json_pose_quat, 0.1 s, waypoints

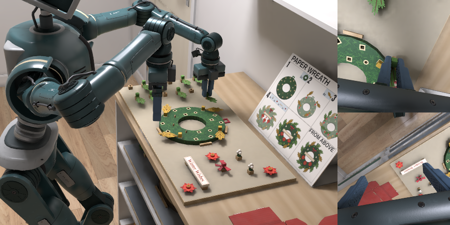R 363 -235 1150, 0 0 -100, 0 100 0, 110. L 546 276 926, -1 3 -100, 92 38 0, 12. Base. Camera 373 -1370 1778, 2 87 -50, 100 0 3
{"right": {"position": [0.363, -0.235, 1.150], "rotation": [0.000, 0.000, 1.000, 0.000], "gripper": 0.110}, "left": {"position": [0.546, 0.276, 0.926], "rotation": [0.013, -0.555, -0.832, -0.009], "gripper": 0.012}, "base": [0.000, 0.000, 0.000]}

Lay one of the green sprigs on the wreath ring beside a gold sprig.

{"right": {"position": [0.364, -0.234, 1.150]}, "left": {"position": [0.574, 0.200, 0.925], "rotation": [0.003, -0.544, -0.839, -0.005], "gripper": 0.011}}
